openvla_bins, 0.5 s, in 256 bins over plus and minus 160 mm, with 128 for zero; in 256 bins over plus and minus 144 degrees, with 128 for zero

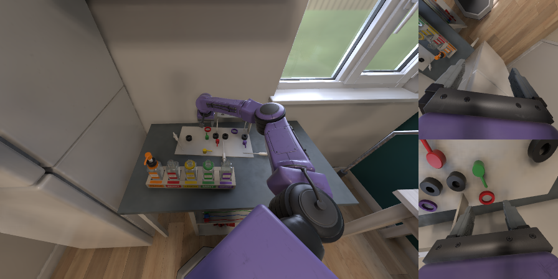R -17 -100 882, 3 40 91, -100 -4 4, 62. L -399 64 104, 0 69 72, -79 44 -43, 94. Base. Head -38 46. Camera 653, 0 -69 -72

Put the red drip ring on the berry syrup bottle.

131 132 154 128 128 128 167 128 128 128 128 128 128 255 128 128 128 128 128
